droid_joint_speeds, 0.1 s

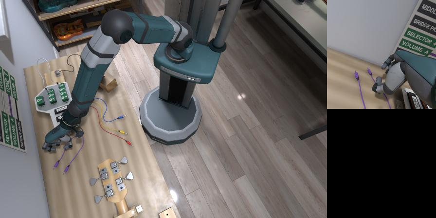R joints 30 49 94 -16 29, 675 -323 871, 42 10 -90, 58 -79 19, 17, tips 17 25 107, 18 69 108, 6 44 74. Torso joints 620. Base. Camera 697 146 1712, -41 -13 -90, -36 93 3

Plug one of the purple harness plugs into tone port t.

[-0.17, 0.34, -0.38, 0.12, 0.62, 0.83, 0.000, 0.000, 0.000, 0.000, 0.000, 0.000, 0.000, 0.000, 0.000, 0.000, 0.000, 0.000, 0.00]
